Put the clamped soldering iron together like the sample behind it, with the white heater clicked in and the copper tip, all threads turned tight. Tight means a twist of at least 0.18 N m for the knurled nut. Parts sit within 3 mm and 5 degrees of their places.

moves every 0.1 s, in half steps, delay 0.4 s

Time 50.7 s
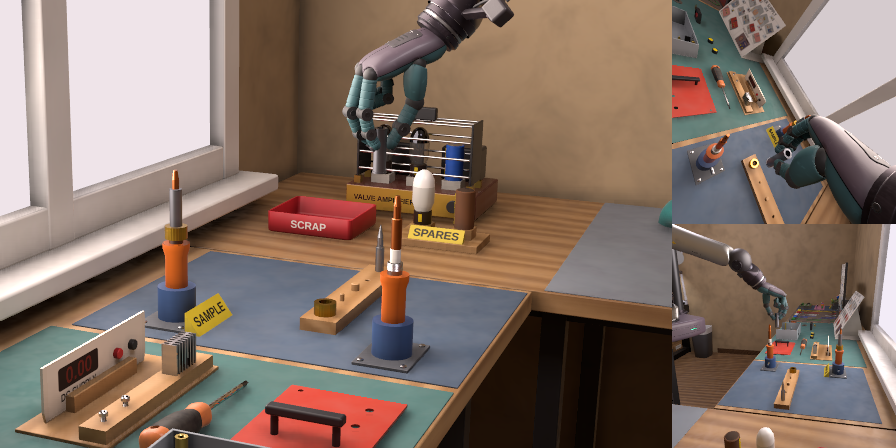C515 R520559576491600503404492474007t516537623i524559625m506559624r490542556l478541551e633480574

hold
R503502495
hold
hold
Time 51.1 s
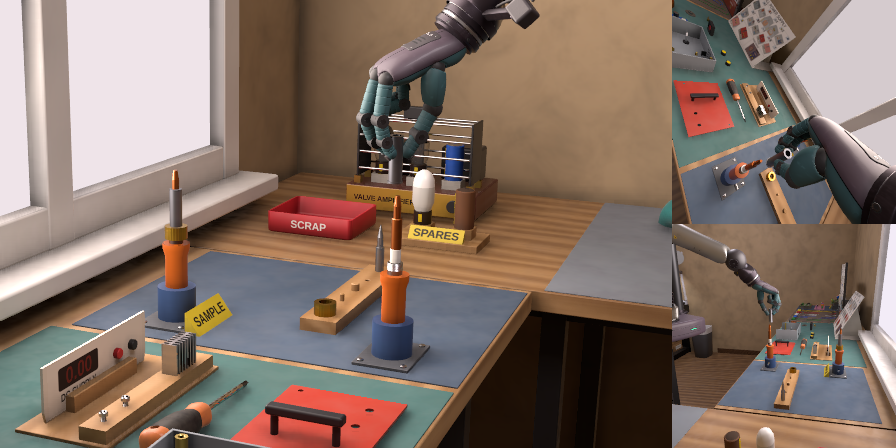C515 R523559559491600503404492474007t516537623i524559625m506559624r490542556l478541551e634473565

R502506502496500501500
R504516501492500501500
R504534501490500501500
R504550501
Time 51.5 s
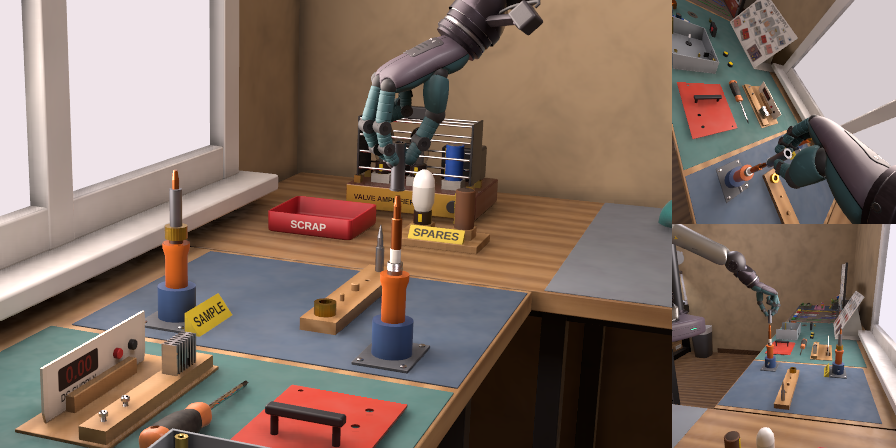C515 R523560558491600502404492474007t516537623i524559625m506559624r490542556l478541551e634473564

R504564501
R502572500498500500500
R502574498
R502570498
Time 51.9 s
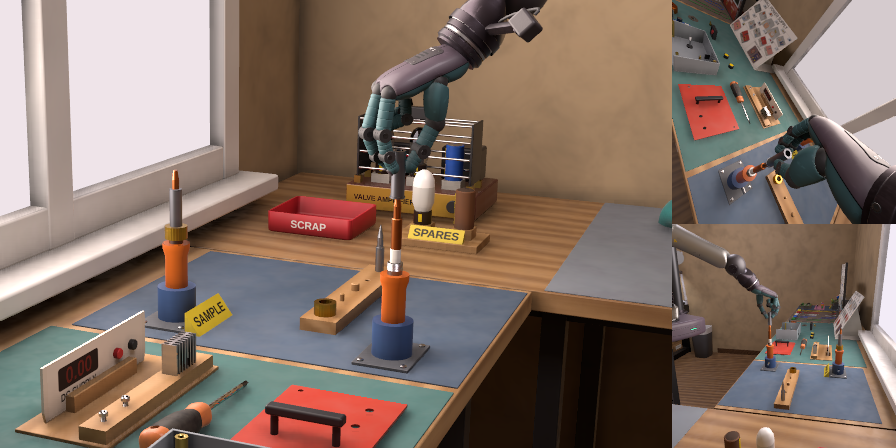C515 R524563558491600498404491475007t516537623i524559625m506559624r490542556l478541551e634474567

R502556500
R502540500
R502522500
hold
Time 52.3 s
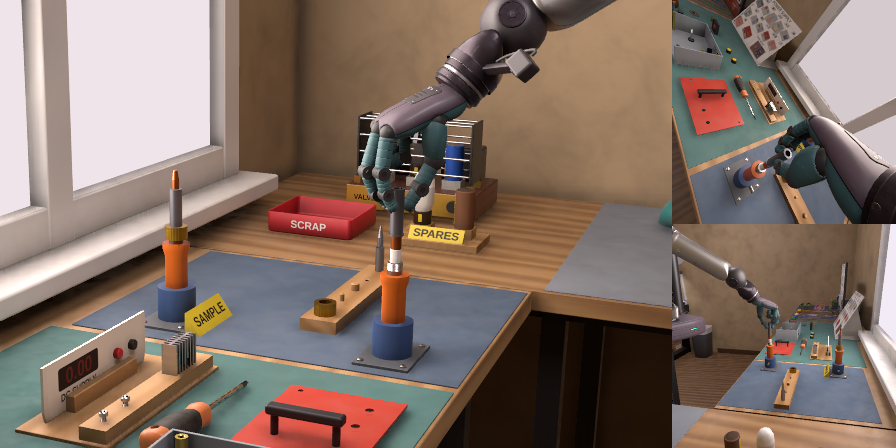C515 R524574558491600497404491475007t516537623i524559625m506559624r490542556l478541551e630479572

hold
hold
Rt501510498i499496499r499501500
Rt500498501i500507502m500502500r500498503l500500501
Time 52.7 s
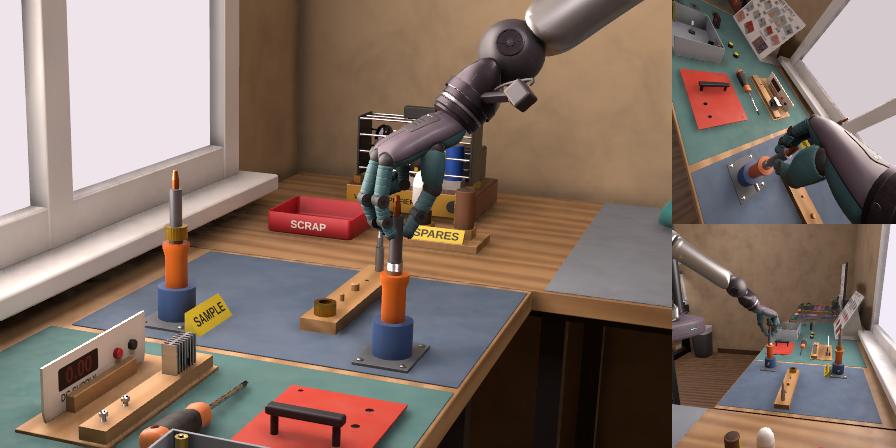C515 R524581558491600497404491475007t516537623i524559625m506559624r490542556l478541551e627482575

Rt499476504i500527503m500514503r500495525l503494511
Rt498463502i500535502m500536503r498517557l502499538
Rt500459500i498537498m498541501r496551562l498527555
Rt501473497i497523496r496568540l488564542
Rt501483497m498516498r499551511l491564515
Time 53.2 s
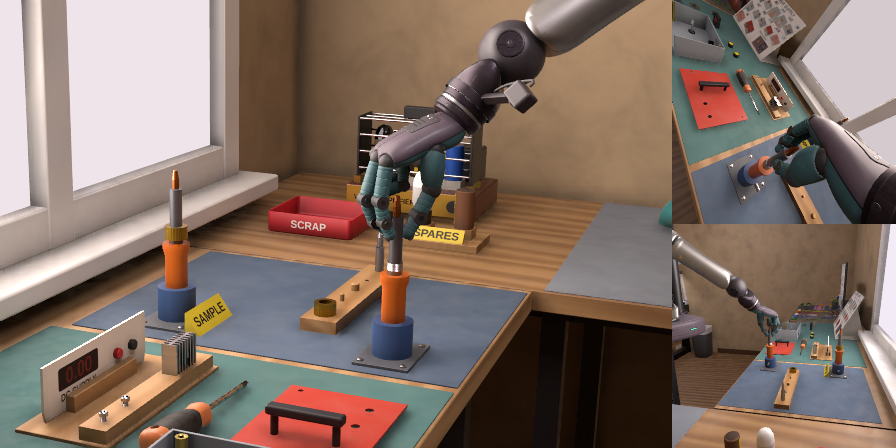C515 R524581558491600497404491475011t516536624i524563626m506561624r490541558l478541551e626482575

Rm499507499r501523499
Rr501508498l501513494
Rt500505501i500497501m500498499r500498499l501497502
R502482500t499516501i500488501m500488499r500489500l500489504
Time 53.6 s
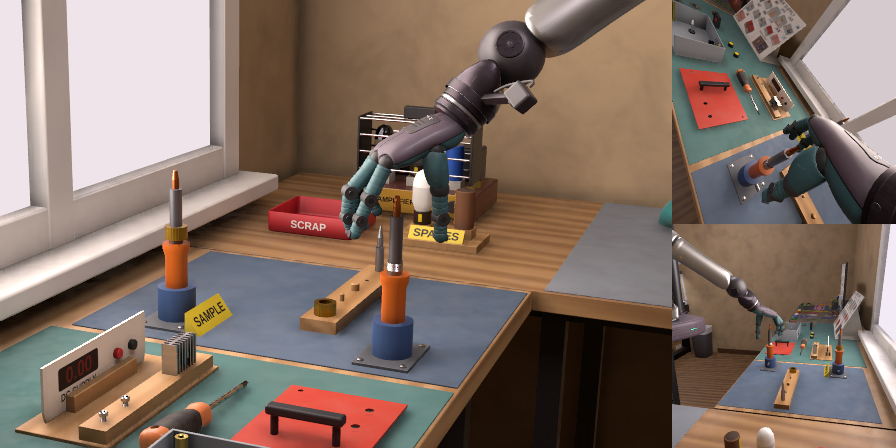C515 R524581558491600497404491475093t515494625i522604625m505602626r486592624l473579611e626482575

R502460500r500488500l500491504
R499430504t500512500i500489500m500488500r500488500l500493503
R493412511t500511500i500490500m500487501r500489500l500492501
R478440531500500498500t500506500i500489500m500488501r500488500l500493501
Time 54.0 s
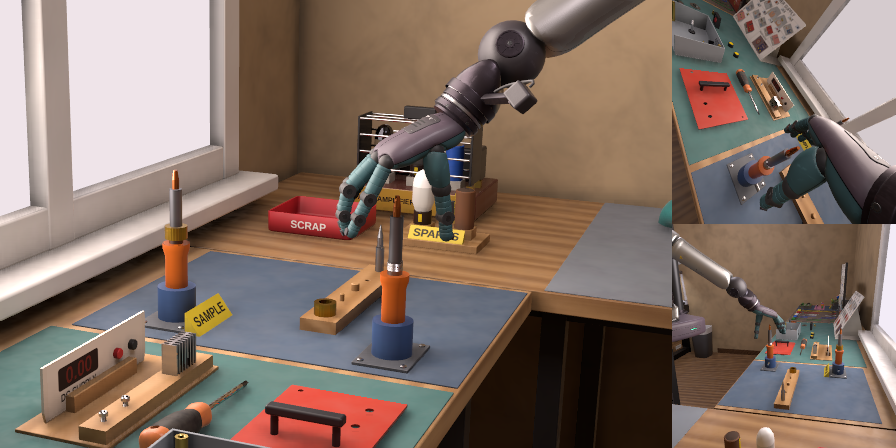C515 R524581558491600497404491475096t515491624i521604625m504605625r487603621l472598605e626482575

R459494552501500496500t500506500i500490500m500488500r500494500
R445546568501500494500t500504500i500497500m500495500r500495500l500497500
R440576575503500492500i500496500m500496500r500497500
R440586575t500499500i500499500m500499500
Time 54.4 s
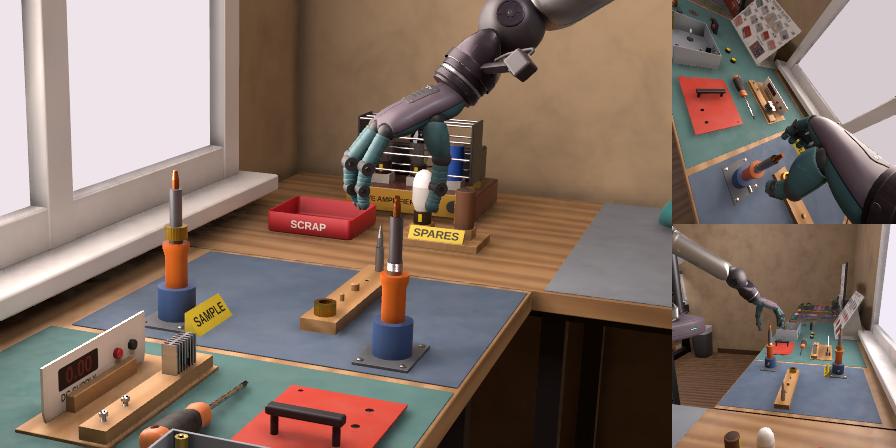C515 R523571559491600497404491475064t515509625i521588626m504588626r487587622l472586610e630479572

R443592572503500494500t500504499i500496499m500497499
R447596568503500494500t500501500i500499500m500499500
R452600561503500494500t500508499i500496499m500498499
R466592545503500494500t500500501i500501500m500501500
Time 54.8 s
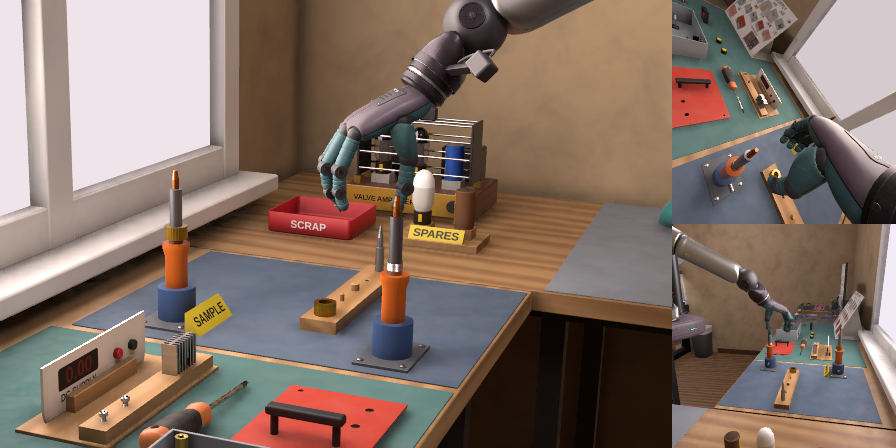C515 R514577569495600498403494475052t515513625i521580626m504580626r487580622l472582610e623484577

R478578529t500499500
R490550514
R497526505
hold
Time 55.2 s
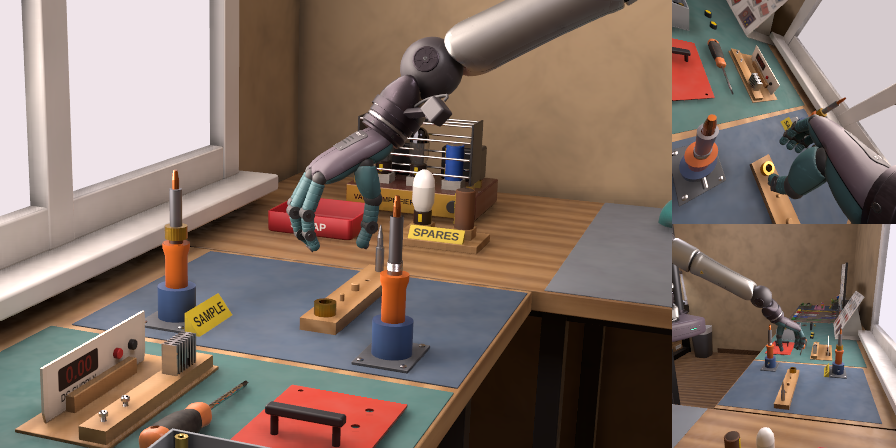C515 R506592580499600499403498474045t515517624i521577625m504578625r488580622l472581610e611497584

hold
hold
hold
R502516500t500505500i500495500m500495500r500495500l500493500
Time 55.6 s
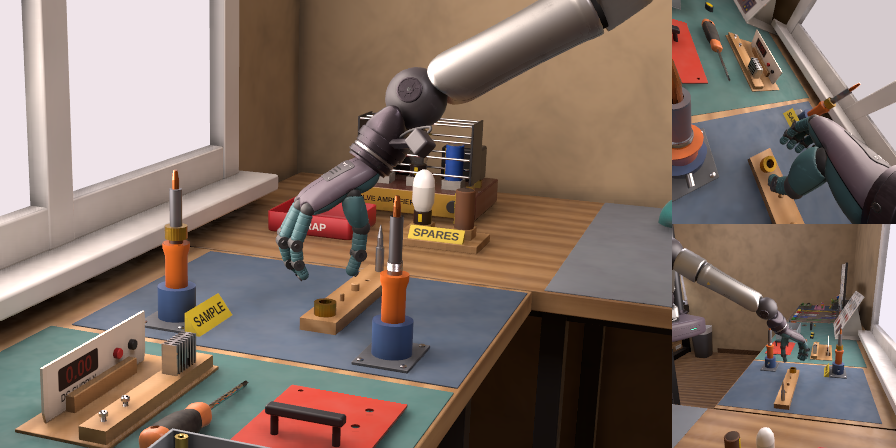C515 R503601583500600499403500475049t515515624i521579625m504579625r488580622l472581610e606504586

R500534500l500491500
R500550500t500505500i500495500r500495500
R500554500t500504500i500495500m500495500r500495500
R502544500t500504500i500495500r500495500
R502534500t500504500m500496500
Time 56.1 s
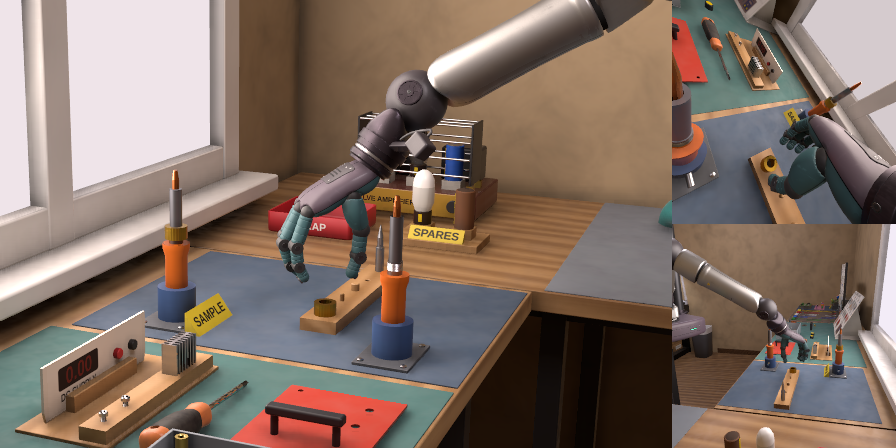C515 R503602583500600500403500475045t515516624i521577625m504577625r488577622l472578610e605505586

R502518500t500501500i500499500m499500500
Rt500507499i500497500m500498500
R502502500t500502500i500499500m500499500
Rt500508498i500496499m500498499r500494500l500494500
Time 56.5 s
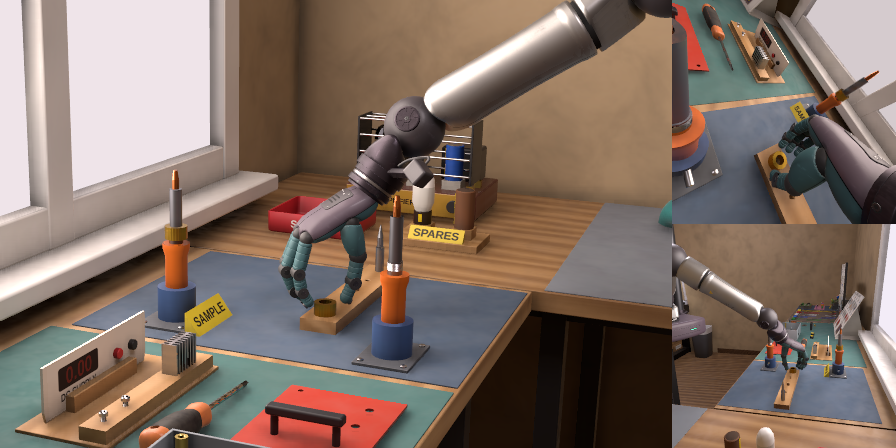C515 R503610583500600499403500475034t515522624i521571625m504571625r488571622l472572610e603510588

Rt500503500i500496500m500495500r500495500l500496500
Rr500495500l500495499
Rt500496501i500502501r500495500l500494499
Rt500499500i501500500m500501500l500495500
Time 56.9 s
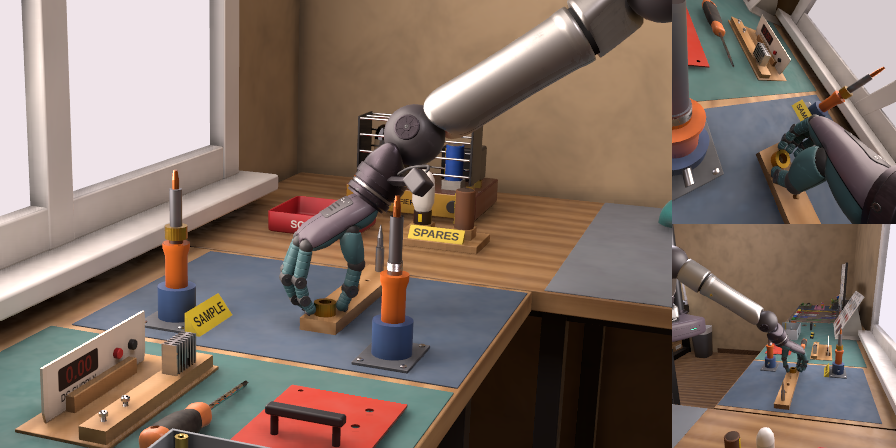C515 R503612583500600500403500475028t515526624i521568625m504569625r488570622l472572610e603511588

Rt501507499i500497499m500500499
Rt501514497i500492498m500497499
Rt501509498i499495499m500498500
Ri500494498m500497499
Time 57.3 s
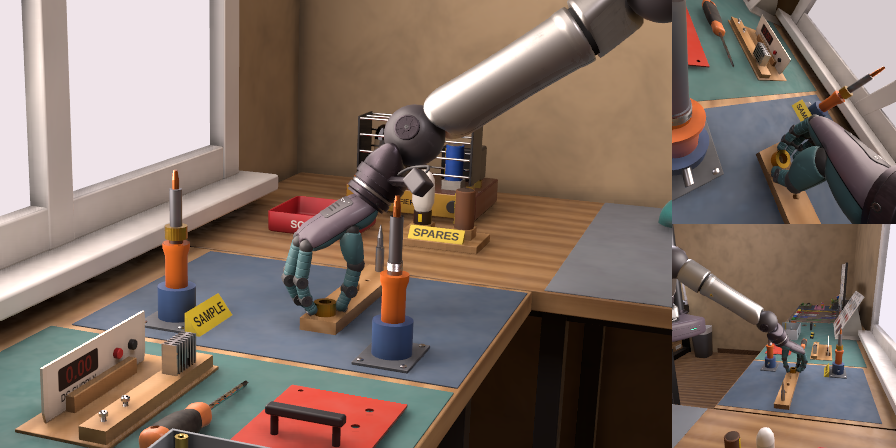C515 R503612583500600500403500475025t515526624i521567626m504565625r488563622l472565609e603511588

Rt500508498m500496499
hold
Rt500510498i499494499r500499500l500499500
hold
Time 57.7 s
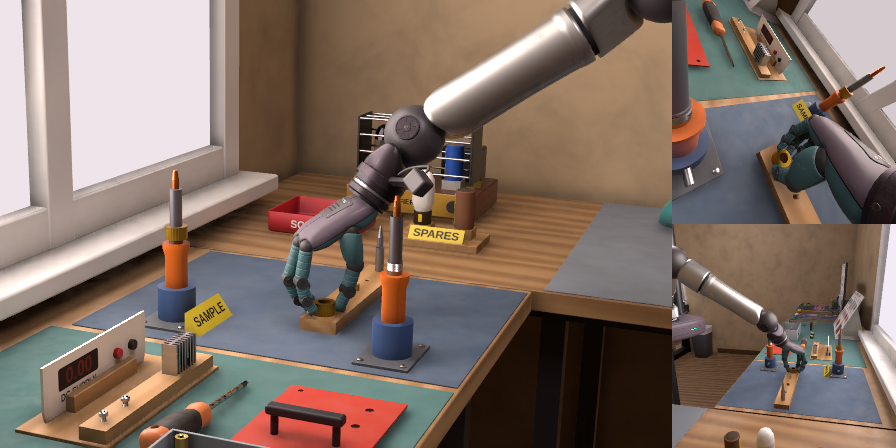C515 R503612583500600500403500475022t515529624i521566625m504566625r488561622l472563609e603511588

hold
hold
R502482500
R502462500
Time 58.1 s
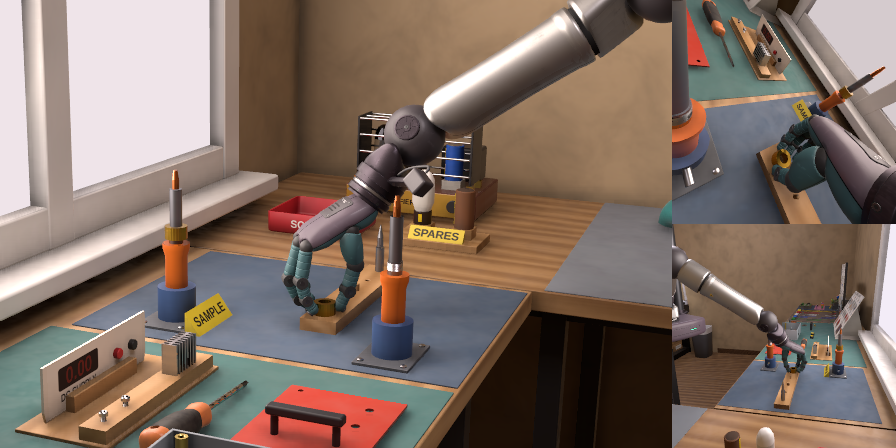C515 R503612583500600500403500475021t515529624i521565625m504565625r488561622l472562609e603511588

R502432498
R504406497
R505382495
R509366491e537432473
R516360482t501511497i500492498m501495498r500499500e542426468
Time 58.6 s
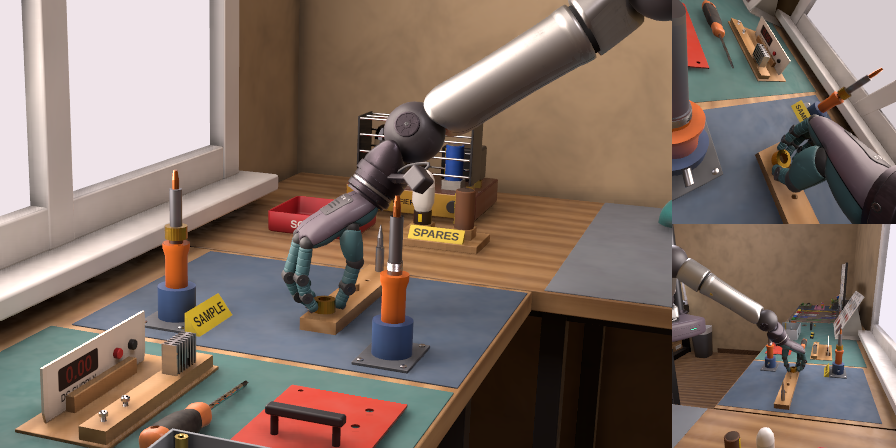C515 R503610583500600500403500475021t515529624i521565625m504566625r488560622l472562609e603510588

R524362470t501513496e547424463
R538372454t502515496i500491498
R552386436m500494498
R566410418
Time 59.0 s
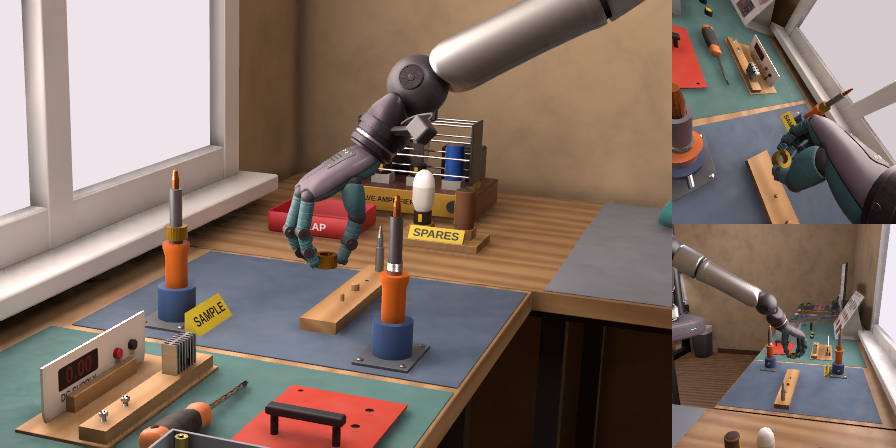C515 R504594582500600500403500475021t515529624i521565625m504566625r488560622l472562609e607500585

R574434407i499491497
R572460409
R562480421
R547504443
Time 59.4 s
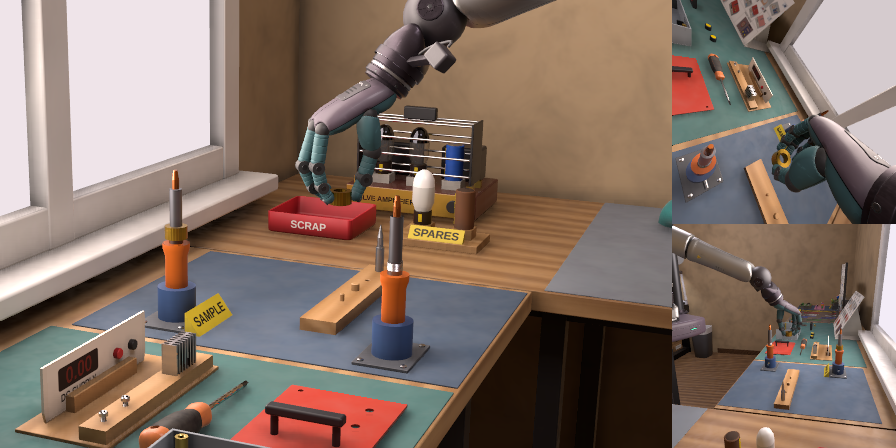C515 R508573576499600500403499475021t515530624i521565626m504565625r488559622l472562609e616487578

R531526461t501512496i500492498m500495498
R519542479500498500500t500510497i500494498
R511546488
R505534495m501496499
